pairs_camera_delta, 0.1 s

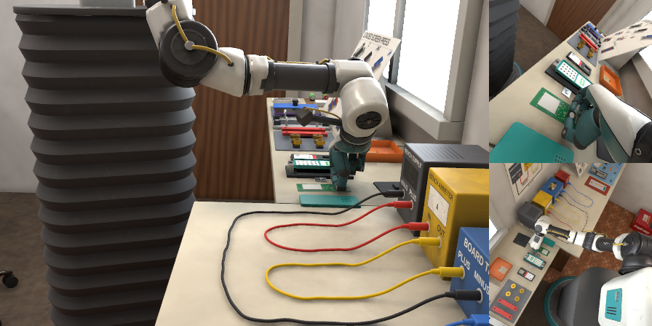R 190 53 1030, -2 95 31, 2 -31 95, 6, tips 18 31 106, 19 62 108, 6 43 69, -10 40 61, -21 40 55. Base. Camera 1144, 2 -95 -31

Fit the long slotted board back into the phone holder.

position x=+0 y=-18 z=-6 grip=-6 thumb thumb_x=+0 thumb_y=+7 thumb_z=-3 index index_x=+1 index_y=-8 index_z=-4 middle middle_x=+0 middle_y=+0 middle_z=-2 ring ring_x=+0 ring_y=+0 ring_z=-2 little little_x=+0 little_y=+0 little_z=-1 | base forward=+0 left=+0 turn_left=+0.0
